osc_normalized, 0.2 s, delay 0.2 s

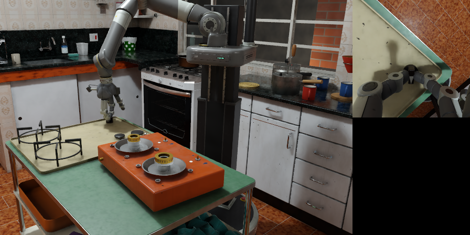R 405 -391 38, -7 -2 -100, -96 -27 7, 5, tips 0 -15 175, 30 118 163, 0 13 177, -30 115 165. Base. Camera 1651 640 545, -84 -44 -31, -47 88 1

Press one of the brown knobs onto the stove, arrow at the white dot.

[0.052, 0.099, 0.223, -0.001, -0.002, 0.147, 1.00, 0.000, 0.000, 0.000, 0.000, -0.030, 0.016, 0.000, 0.000, 0.000, 0.000, -0.015, 0.010, 0.000, 0.000, 0.000]
